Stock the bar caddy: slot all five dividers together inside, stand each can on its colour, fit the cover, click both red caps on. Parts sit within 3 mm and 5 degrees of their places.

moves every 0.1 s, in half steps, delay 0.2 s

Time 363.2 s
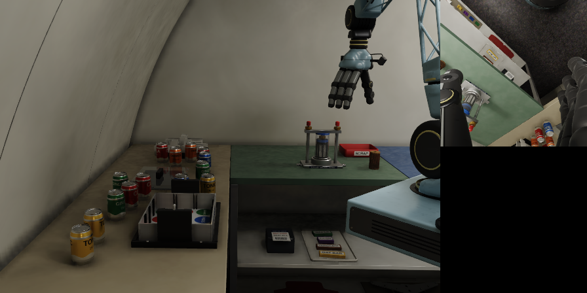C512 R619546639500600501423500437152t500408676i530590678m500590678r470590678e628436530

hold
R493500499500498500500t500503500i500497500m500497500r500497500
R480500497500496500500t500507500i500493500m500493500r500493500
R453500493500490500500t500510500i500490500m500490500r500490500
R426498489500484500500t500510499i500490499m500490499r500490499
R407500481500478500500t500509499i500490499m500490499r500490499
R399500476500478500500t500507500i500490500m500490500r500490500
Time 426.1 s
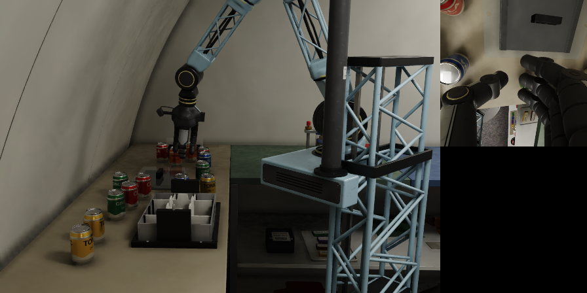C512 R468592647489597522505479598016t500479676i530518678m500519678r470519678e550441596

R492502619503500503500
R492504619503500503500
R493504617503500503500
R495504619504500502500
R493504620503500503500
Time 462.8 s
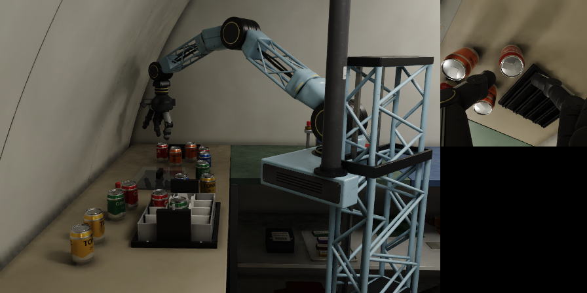C512 R437596746498600503446497584055t500460676i530624657m500538678r470623658e521489672

R497538494
R497546494t500501500m500498500r500502498
R497542497t500505500m500494500
R499528499t500508500m500491500
R500514500501500501500t500511500m500490500r500502498
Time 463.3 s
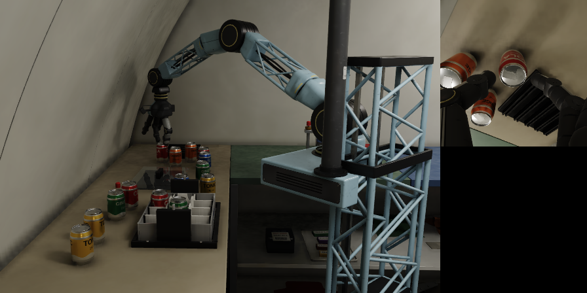C512 R437603745498600503446497584054t500460676i530624657m500537678r470623659e520491672

Rt500512500m500489500
Rt500501500m500495499r500502498
Rt500504498i500497502m500489496r500499500
Rt500507497i500493506m500483494r500495504
Rt500509497i500493506m500484495r500493506
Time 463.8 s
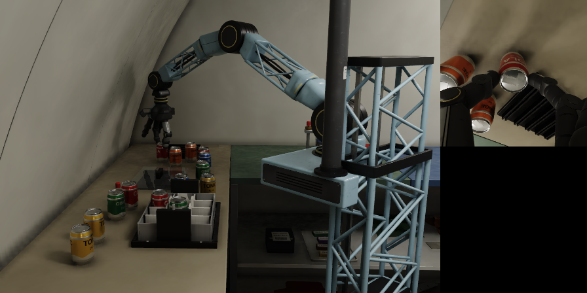C512 R436606745498600503446496584043t500466676i530624658m500532679r470621660e519492672

Ri500492506m500485496r500494504
R500492500i500492506r500495503
R500478500i500492506r500495503
R501450499i500492505r500492505
R502416496r500492505e524466491
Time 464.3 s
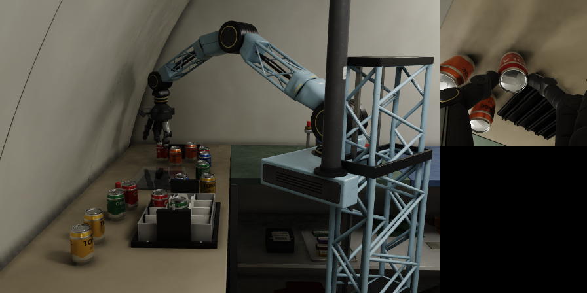C512 R436605745498600503446496584042t500466676i530613667m500531678r470610669e519492672

R503394489500498503500e530452485
R507386482i500495503r500496502
R511402459500494503500i500494503
R514430431500492500500
R520460408499488499500i500496502r500497501
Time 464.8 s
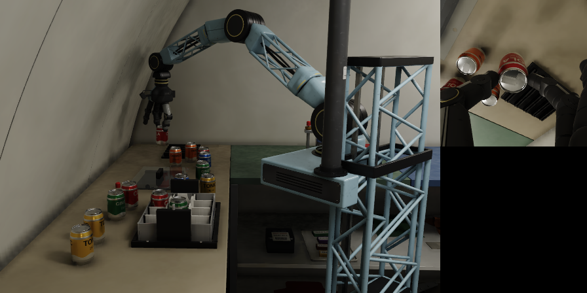C512 R437583742496600503445495583042t500466676i530603673m500531678r470601674e525483669

R524480394500486497500i500496502
R526490389500486497500
R527492386499486496500r500497501
R525494387497486497500
R526496389499486499500
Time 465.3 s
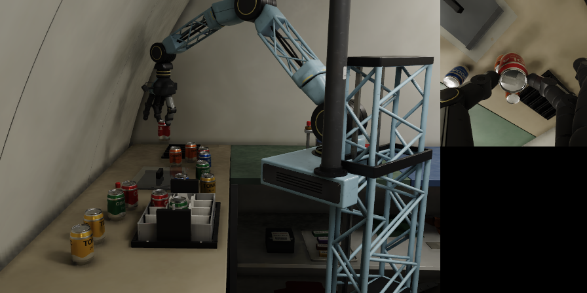C512 R443575718496600504436495577042t500466676i530597676m500531678r470597675e533465655

R525494387499486499500
R525492387499486499500
R525494387499486499500
R526494389499486499500
R526494389499486499500
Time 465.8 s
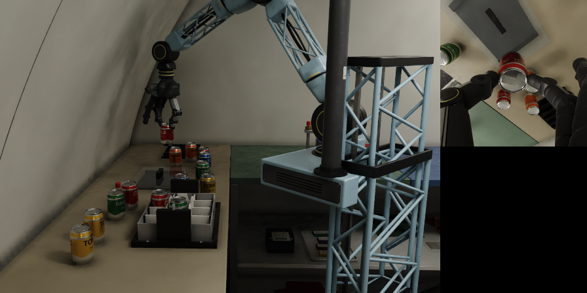C512 R449574690497600503427496568042t500466676i530596676m500531678r470595676e541453640

R525494387499486499500
R525494387499488499500
R525492387497488500500
R526494389497486500500
R526494389500486500500
